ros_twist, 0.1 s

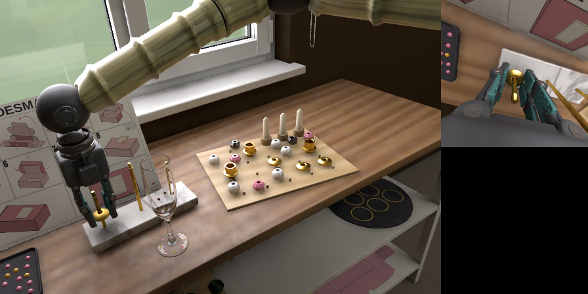R 782 202 833, 0 0 -100, -26 -97 0, 31. Camera 207 423 1286, 59 -62 -51, -75 -65 -8

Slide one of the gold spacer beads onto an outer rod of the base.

twist: {linear: {x: -0.002, y: -0.002, z: -0.043}, angular: {x: 0.00, y: 0.04, z: 0.00}}
gripper: {position: 0.045}
